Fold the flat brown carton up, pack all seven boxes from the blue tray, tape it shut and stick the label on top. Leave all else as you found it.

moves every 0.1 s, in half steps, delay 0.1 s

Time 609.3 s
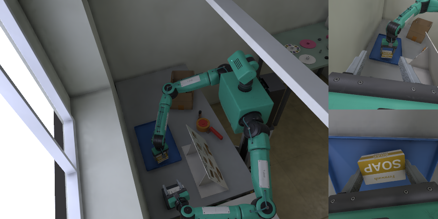C549 R462896487499600500412499452084e486812575 L483830402463526589592500539070e597820361

R522378569500516500500e489428580
R527384588499516498500
R533396603499516498500
R536406615502516499500
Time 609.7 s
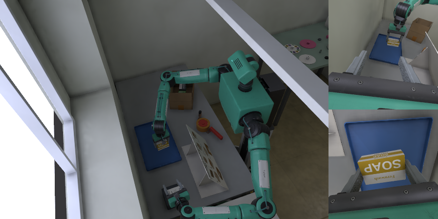C549 R467872501499600499408499461084e485798595 L483830402463526589592500539070e597820361

R539422622502516499500
R539432629501516497500e534462622 Le494504502
R541442632501516497500e546468624
R542450636502516499500e557472626
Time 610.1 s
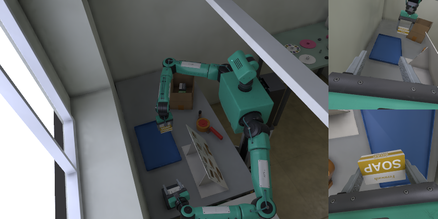C549 R475856525499600499404499472084e493790620 L483830402463526589592500539070e597820361

R544458640500516500500e572482629
R544464640499518498500e583488626
R545470642501518497500
R545478644502516499500
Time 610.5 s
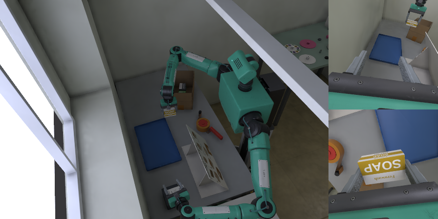C549 R484848553499600499401499484084e510787647 L483830402463526589592500539070e597820361

R545484644502516499500
R543488644499516498500
R543494642499516498500
R545500644502516499500
